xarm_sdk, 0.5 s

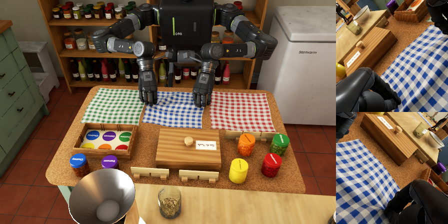R 610 -115 894, 1 0 -100, 97 24 1, 0, tips 13 51 120, 21 54 125, 4 57 124, -13 52 122, -28 54 109. L 614 81 894, 1 0 -100, -96 29 -1, 0, tips 14 -48 124, 22 -50 126, 5 -52 126, -12 -47 122, -27 -49 109. Base. Camera 1469 63 1590, -75 -10 -66, -10 99 -3
right.set_servo_cartesian([610.4, -115.2, 893.7, 179.5, 0.3, 103.8])
right.set_gripper_position(0)
right.move_thumb(13.5, 51.0, 120.3)
right.move_index(21.4, 54.2, 125.0)
right.move_middle(4.2, 57.0, 124.2)
right.move_ring(-12.6, 51.9, 121.7)
right.move_little(-27.8, 54.1, 109.2)
left.set_servo_cartesian([613.7, 80.6, 893.6, -179.5, 0.2, -106.7])
left.set_gripper_position(0)
left.move_thumb(13.7, -48.4, 123.6)
left.move_index(22.4, -49.9, 125.6)
left.move_middle(5.0, -51.6, 125.6)
left.move_ring(-12.3, -47.0, 121.9)
left.move_little(-27.2, -49.4, 109.3)
base.move(0.0, 0.0, 0.0)

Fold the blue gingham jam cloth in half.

right.set_servo_cartesian([610.2, -115.0, 898.1, 179.5, 0.3, 103.8])
right.move_thumb(18.5, 69.0, 110.3)
right.move_index(19.8, 38.9, 118.1)
right.move_middle(4.4, 51.3, 121.9)
right.move_ring(-12.6, 52.3, 121.7)
right.move_little(-27.8, 53.1, 109.2)
left.set_servo_cartesian([613.9, 80.6, 897.9, -179.6, 0.2, -106.7])
left.move_thumb(13.9, -45.4, 122.6)
left.move_index(22.5, -49.9, 125.5)
left.move_middle(3.8, -50.6, 125.2)
left.move_ring(-12.3, -51.0, 121.9)
left.move_little(-27.2, -52.4, 109.3)
base.move(-0.1, 0.0, 0.0)
